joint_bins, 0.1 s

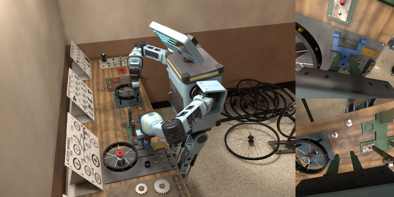R joints 100 59 -96 134 -93 86 -106, 318 -235 175, 2 0 -100, -1 100 0, 34. L joints 104 43 -120 123 -101 67 -5, 339 195 71, 0 2 -100, -100 -7 0, 28. Torso joints 516. Base. Camera 572 1213 1166, -19 -79 -58, -97 24 -1

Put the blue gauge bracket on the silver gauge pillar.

128 128 128 128 128 128 128 78 135 125 134 133 137 134 146 2 128 128 128 128
